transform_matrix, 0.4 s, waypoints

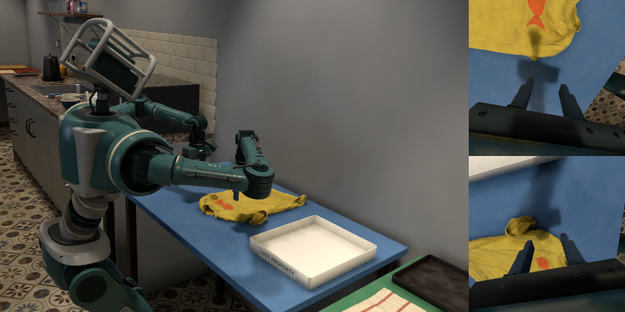R 460 -163 923, 0 0 -100, -100 -1 0, 49. L 439 113 917, -1 1 -100, -100 -9 1, 47. Base. Camera -413 -1198 1507, 59 74 -31, 79 -61 5
right matrix: 0.009 -1.000 0.002 0.460 -1.000 -0.009 0.004 -0.163 -0.004 -0.002 -1.000 0.923; gripper: 0.049
left matrix: 0.093 -0.996 -0.013 0.439 -0.996 -0.093 0.007 0.113 -0.008 0.012 -1.000 0.917; gripper: 0.047
base: 0.000 0.000 0.000

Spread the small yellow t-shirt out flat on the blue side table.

right matrix: 0.008 -1.000 0.005 0.498 -1.000 -0.008 0.005 -0.189 -0.005 -0.005 -1.000 0.853
left matrix: 0.253 -0.967 -0.007 0.476 -0.967 -0.253 0.009 0.111 -0.010 0.004 -1.000 0.846
